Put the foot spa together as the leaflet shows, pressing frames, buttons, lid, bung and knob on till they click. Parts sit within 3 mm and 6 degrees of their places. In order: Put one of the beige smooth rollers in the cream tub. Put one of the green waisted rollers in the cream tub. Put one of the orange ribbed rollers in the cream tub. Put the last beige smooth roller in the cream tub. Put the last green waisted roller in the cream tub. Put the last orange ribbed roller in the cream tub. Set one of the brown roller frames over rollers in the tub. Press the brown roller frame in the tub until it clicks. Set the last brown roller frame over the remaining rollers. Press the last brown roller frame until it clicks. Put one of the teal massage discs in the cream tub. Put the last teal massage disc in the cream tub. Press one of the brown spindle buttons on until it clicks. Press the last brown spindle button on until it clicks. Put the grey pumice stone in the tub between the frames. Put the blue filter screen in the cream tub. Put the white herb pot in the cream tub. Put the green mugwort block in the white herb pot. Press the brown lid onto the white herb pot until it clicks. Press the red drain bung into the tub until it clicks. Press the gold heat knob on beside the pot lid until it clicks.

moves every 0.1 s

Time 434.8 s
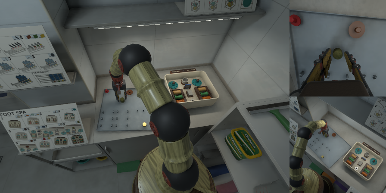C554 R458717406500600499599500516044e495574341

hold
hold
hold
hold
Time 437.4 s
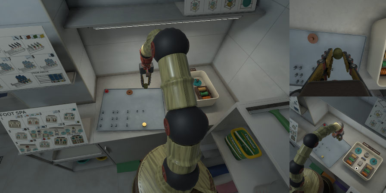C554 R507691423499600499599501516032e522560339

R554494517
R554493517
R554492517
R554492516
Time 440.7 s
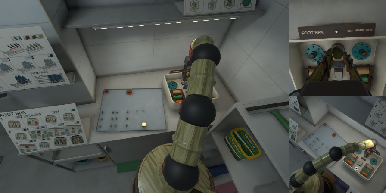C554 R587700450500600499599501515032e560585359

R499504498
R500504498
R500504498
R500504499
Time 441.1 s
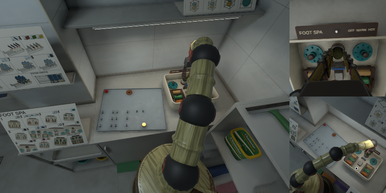C554 R587703450500600499599501515032e561586359

R500504499
R500504499
R499504498
R499503498
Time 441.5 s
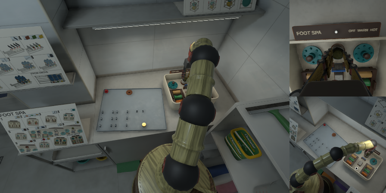C554 R587705450500600499599501515032e561587360

R499503498
R500503499
R500503499
hold
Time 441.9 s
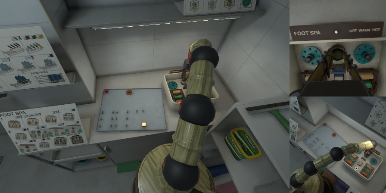C554 R587707450500600499599500515032e561588361

hold
R500498498500500500510
R500498498500500500509
hold
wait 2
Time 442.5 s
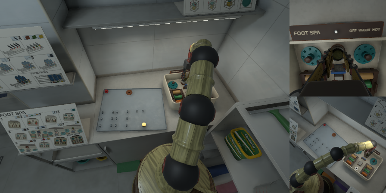C554 R587707450500600499599500515035e561588361

hold
hold
hold
R499487498
R497476498500500500492
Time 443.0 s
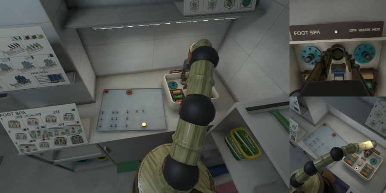C554 R587707450500600499599501515041e561588360

R488464497
R476463493
R460473491
R449488488500500500500
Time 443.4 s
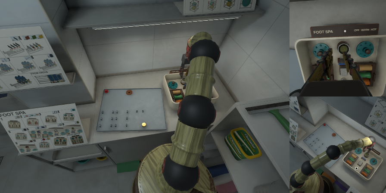C554 R578693449500600500599500515033e555578356

R443500488
R444501488
R444502488
R444501487
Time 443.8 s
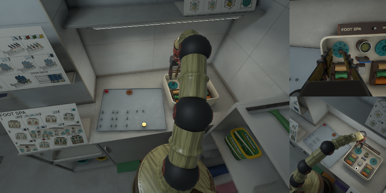C554 R556694444500600500599500515033e544572353

R443502487
R443501487
R443502488
R444502488
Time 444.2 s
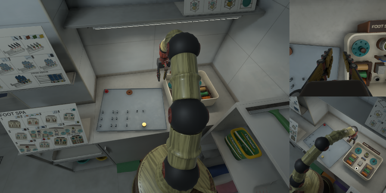C554 R533696440500600500599500515033e533569350

R444502488
R443501487
R443501487
R443501488
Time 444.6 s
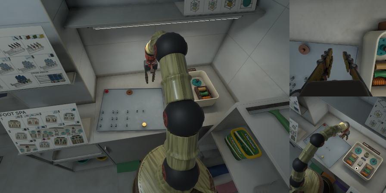C554 R512697435501600500599500515033e522568348

R444502487
R444502487
R444503488
R445507488
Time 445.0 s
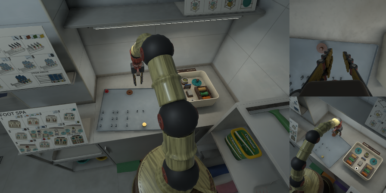C554 R490699431501600500599499515033e511569347

R452517489
R462527491
R478529495
R492524498
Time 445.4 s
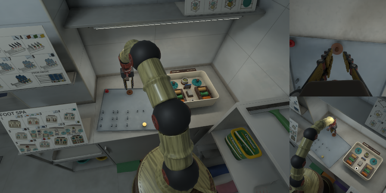C554 R471708427501600499599499515033e503576349

R500512499
hold
R501497499
hold
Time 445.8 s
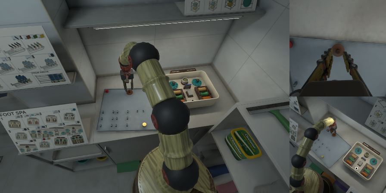C554 R470712427500600500599500515033e502578349

hold
hold
R501499500
hold
hold
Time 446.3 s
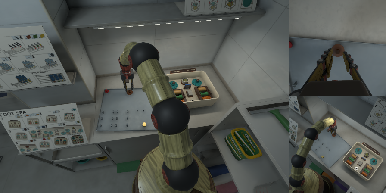C554 R471712427500600500599500515033e502578350

R501498499
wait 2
R501504499
R501511499
R501515498
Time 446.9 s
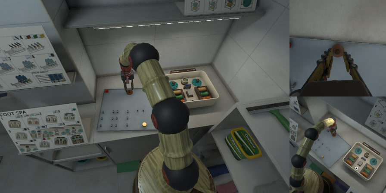C554 R471714427500600500599500515033e502579351

R500515499
R500512499
R500509499
R500504499
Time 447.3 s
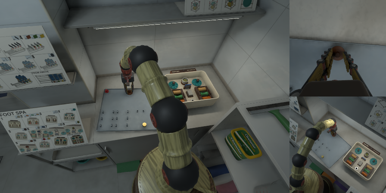C554 R471720427500600500599500515033e501582352

hold
hold
R501498499500500500476
hold
hold
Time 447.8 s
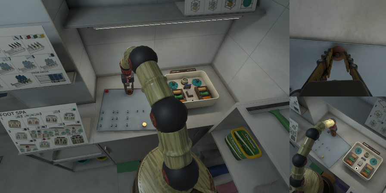C554 R471721427500600500599500515033e501583352

hold
hold
hold
hold
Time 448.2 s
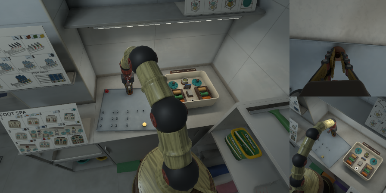C554 R471721427500600500599500515016e501583352

hold
R500499499500500500493
hold
hold
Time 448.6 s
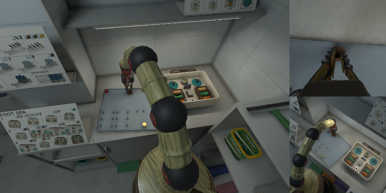C554 R471721427500600499599500515015e501583352

hold
hold
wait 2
R501489499
R502478499
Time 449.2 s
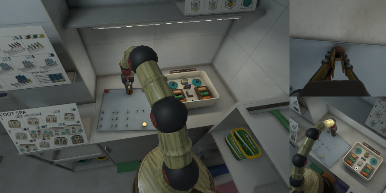C554 R471720427500600499599500515015e501582352

R507463500
R515456501
R527457504
R539465507
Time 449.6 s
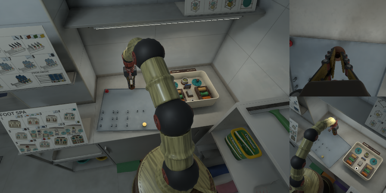C554 R479703429500600500599500515015e506573348

R548477509
R553485510
R555491510
R555492510
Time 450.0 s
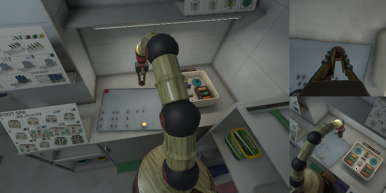C554 R497698432499600499599501515015e517569347

R554492509
R554491509
R554491509
R554491509
